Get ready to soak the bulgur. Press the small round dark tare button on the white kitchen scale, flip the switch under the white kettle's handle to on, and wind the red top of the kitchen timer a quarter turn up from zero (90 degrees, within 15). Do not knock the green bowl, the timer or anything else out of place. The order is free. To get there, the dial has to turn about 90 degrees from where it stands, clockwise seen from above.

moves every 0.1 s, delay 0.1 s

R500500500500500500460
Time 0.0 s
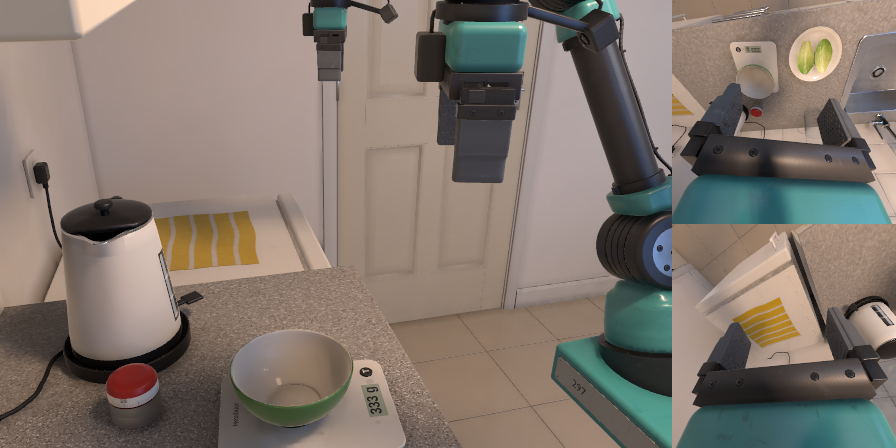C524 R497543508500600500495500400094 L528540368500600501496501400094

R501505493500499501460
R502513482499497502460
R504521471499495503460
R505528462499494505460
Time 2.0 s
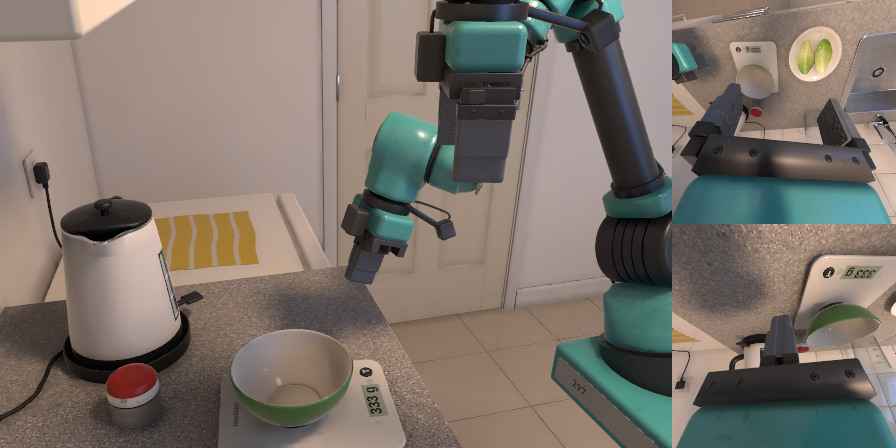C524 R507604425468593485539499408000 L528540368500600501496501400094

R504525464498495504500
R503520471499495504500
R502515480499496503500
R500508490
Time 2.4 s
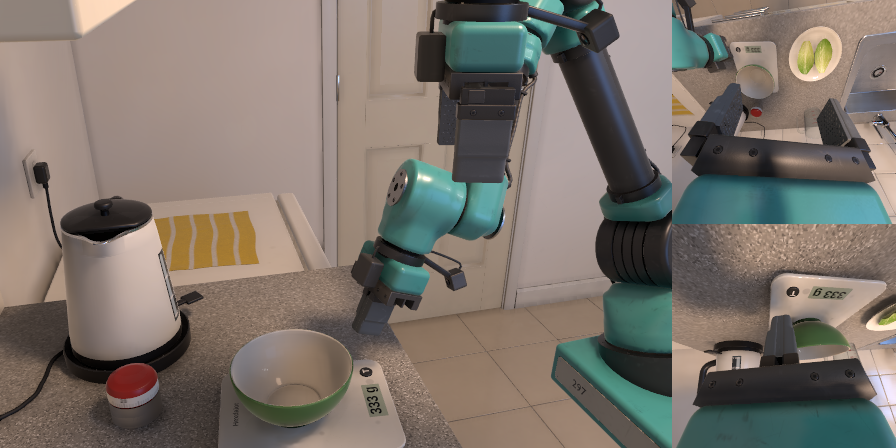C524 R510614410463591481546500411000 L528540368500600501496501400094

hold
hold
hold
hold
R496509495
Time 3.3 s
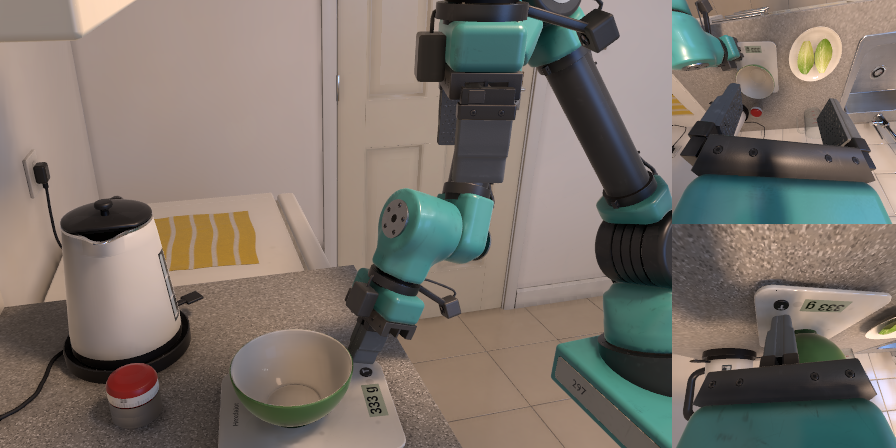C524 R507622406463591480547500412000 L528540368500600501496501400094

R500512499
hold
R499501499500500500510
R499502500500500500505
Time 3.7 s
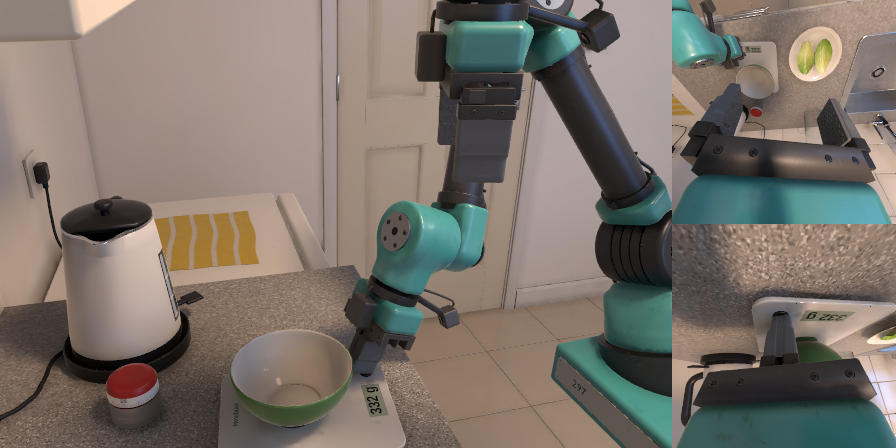C524 R507625406463591480547500412000 L528540368500600501496501400094

R500500500
hold
hold
R502489502
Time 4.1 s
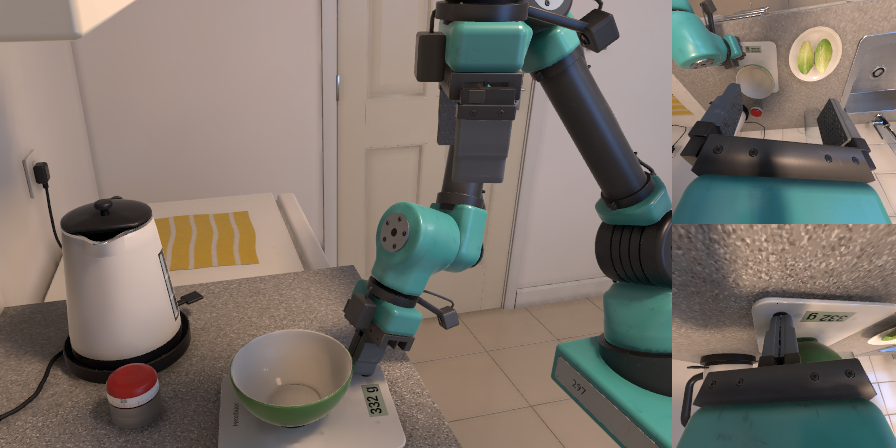C524 R507625406463591480547500412000 L528540368500600501496501400094

R503477507
R500470518499499501500
R496469529498497502500
R491470537498496503500
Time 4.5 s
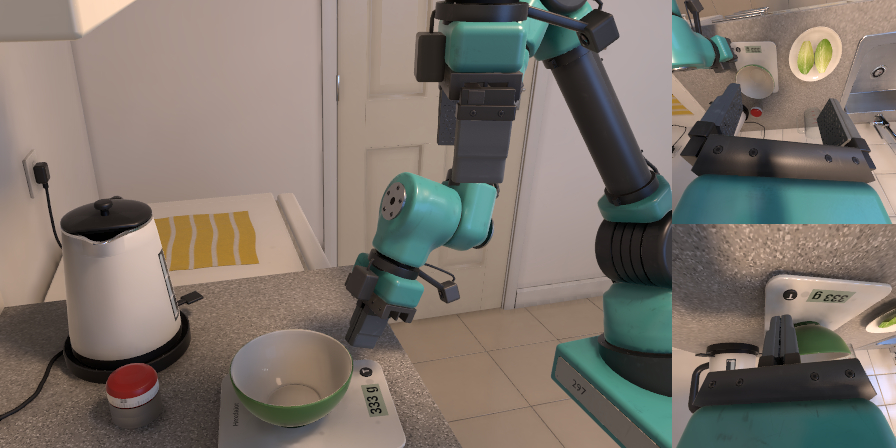C524 R507615411462590479548500412000 L528540368500600501496501400094

R487474540498496504500
R483479540497496504500
R479482537497495504500
R474487531498495504500
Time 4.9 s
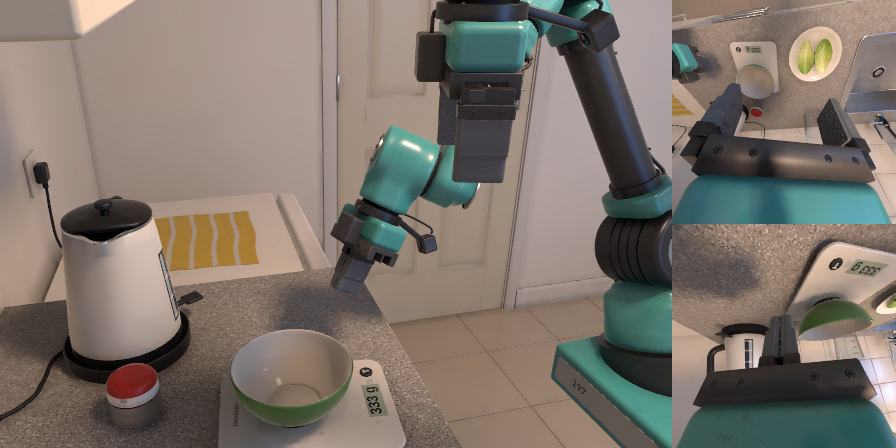C524 R501604428459587472554498416000 L528540368500600501496501400094

R471492524498496504500
R468497520498496503500
R465500516497495504500
R462504513497495504500
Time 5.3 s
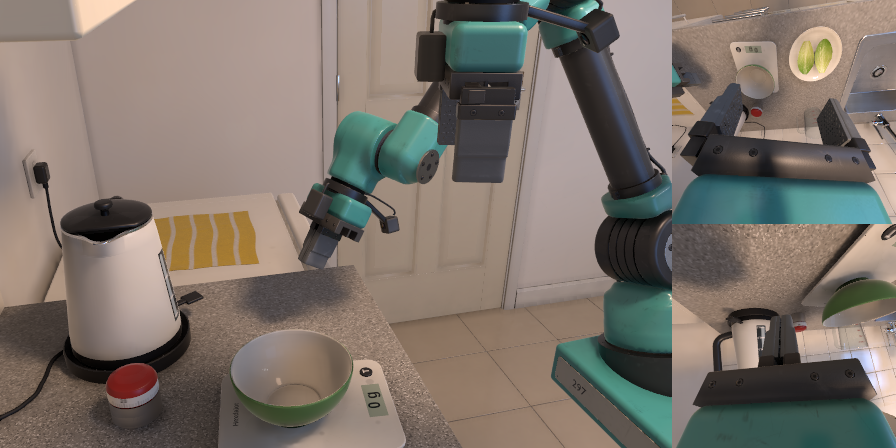C524 R488601439456583466560498420000 L528540368500600501496501400094

R459506511498495504500
R456508510497495504500
R453509511497494505500
R453509511497494505500
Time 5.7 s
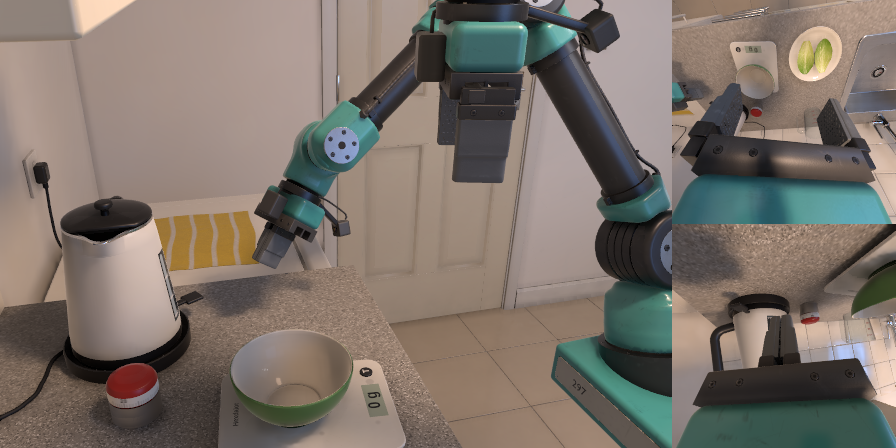C524 R469604443454578458566498425000 L528540368500600501496501400094

R453508511496494505500
R454508510496494505500
R459507509497495504500
R468506508498497503500
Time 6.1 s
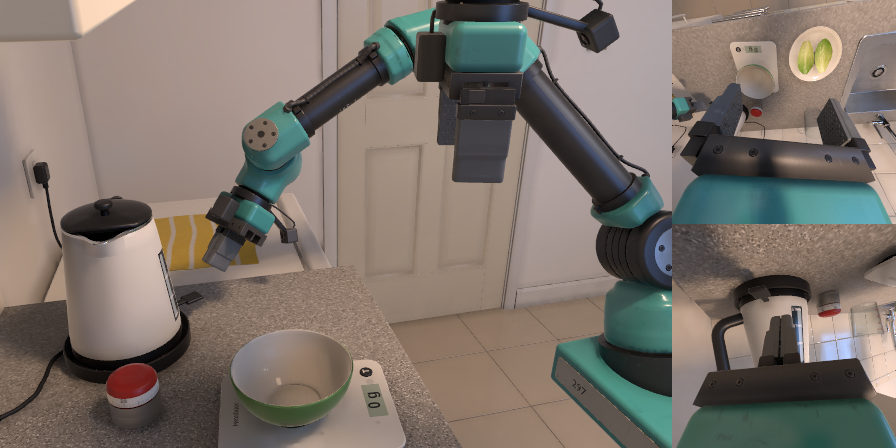C524 R448607448453573450572499431000 L528540368500600501496501400094

R481503505499498502500
hold
hold
hold
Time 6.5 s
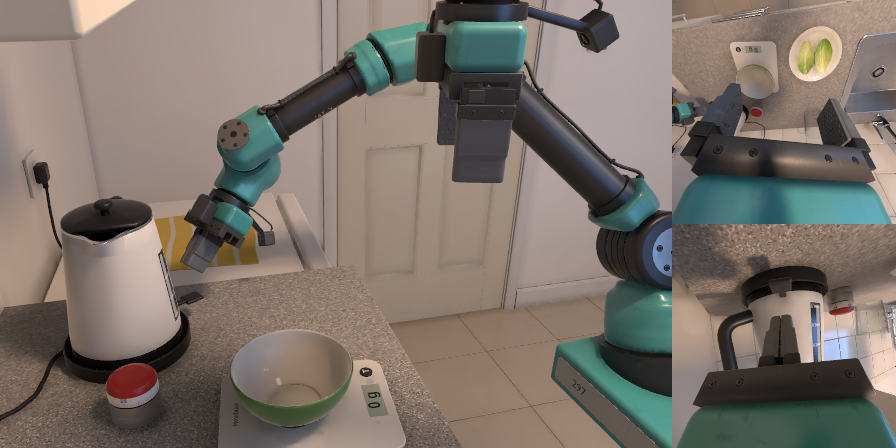C524 R441609450453571448574500433000 L528540368500600501496501400094

hold
R497510495
R495520491
R496521493
R498516497
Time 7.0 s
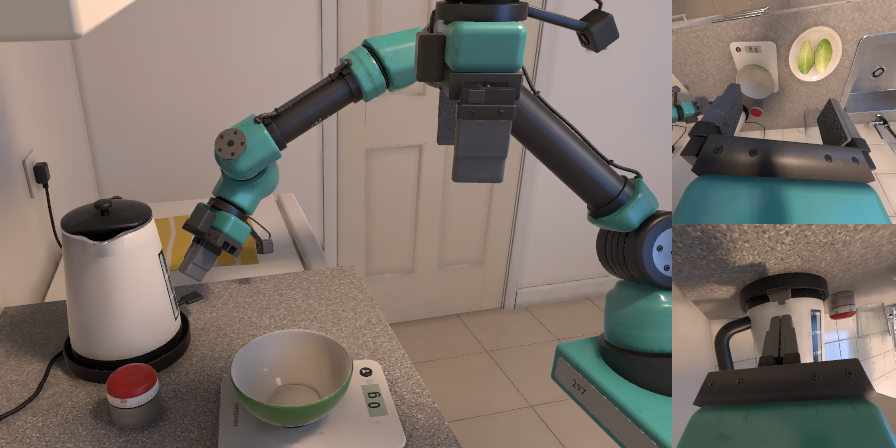C524 R440613448453571448574500433000 L528540368500600501496501400094

R500515499
R500512500
R500508500
hold
